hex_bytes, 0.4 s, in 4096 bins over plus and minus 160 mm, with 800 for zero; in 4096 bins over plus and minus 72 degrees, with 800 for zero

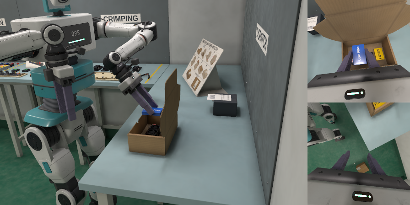R -307 352 797, 0 100 0, 61 0 -79, 70. L -26 442 1003, 60 78 -16, -27 1 -96, 49. Base. Camera 564, -2 38 92, 100 5 0

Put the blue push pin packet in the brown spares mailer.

8008008008008008007367F884B8257FD7FA7F5A56800800800
